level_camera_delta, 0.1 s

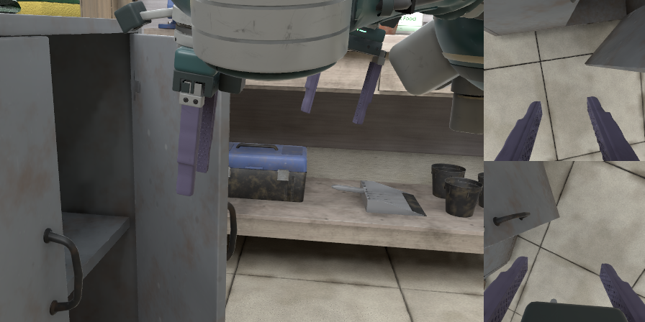R 150 126 779, -21 98 -4, 96 21 18, 80. L -48 153 512, -10 98 15, 18 -13 97, 50. Camera 893, 1 26 96, 100 -3 0

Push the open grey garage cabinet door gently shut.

R497499522510503514500 L494541511510488505460
